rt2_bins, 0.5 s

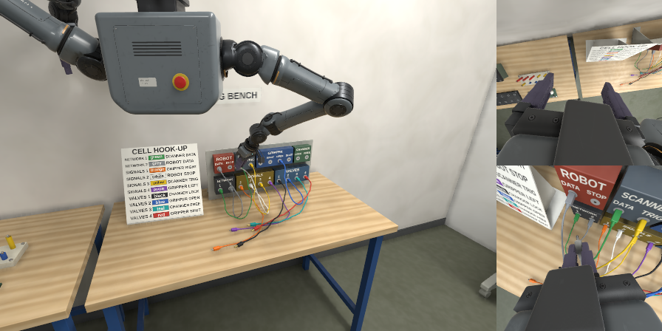R 285 -197 253, 32 42 -85, 79 -61 -1, 13. L 243 438 685, 10 -1 -99, 2 -100 2, 94. Base. Camera -850 -263 714, 93 2 -38, 2 -100 0

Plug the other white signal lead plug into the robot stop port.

0 157 146 115 128 128 58 255 128 128 128 128 128 128 0 128 128 128
